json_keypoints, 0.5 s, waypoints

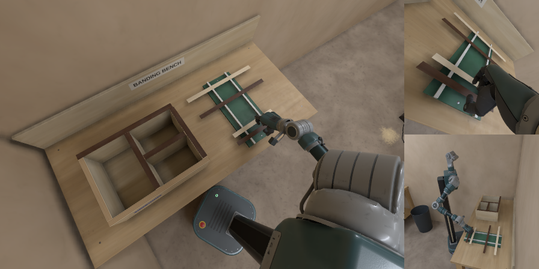R 140 -465 830, -1 -1 -100, 88 -47 0, 17, tips 17 24 106, 17 69 108, 7 44 74, -10 40 66, -21 39 60. Base. Camera 275 -32 1645, 12 -30 -95, -88 -48 4
{"arm": {"points": [141.0, -463.1, 949.6, 123.5, -456.3, 829.6, 156.0, -473.5, 829.5], "thumb": [16.7, 24.4, 106.5], "index": [17.0, 68.7, 108.0], "middle": [6.6, 43.6, 74.4], "ring": [-9.9, 40.3, 65.8], "little": [-21.3, 38.7, 59.6]}, "base": [0.0, 0.0, 0.000]}

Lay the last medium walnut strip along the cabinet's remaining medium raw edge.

{"arm": {"points": [144.5, -458.4, 917.5, 126.9, -450.3, 797.7, 159.3, -467.1, 797.3], "thumb": [16.4, 24.9, 106.3], "index": [16.9, 68.6, 108.0], "middle": [6.6, 43.6, 74.1], "ring": [-10.0, 39.6, 65.8], "little": [-20.6, 38.8, 59.0]}, "base": [-0.1, -0.1, 0.000]}
